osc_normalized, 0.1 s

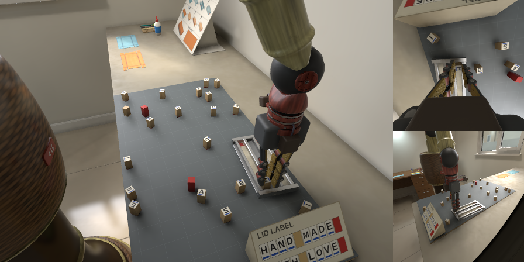R 674 -82 62, 0 0 -100, -100 -2 0, 18. Camera 443 -407 522, 14 75 -65, 98 -20 -2

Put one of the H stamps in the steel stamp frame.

[0.000, 0.000, 0.000, 0.000, 0.000, 0.000, 0.51]
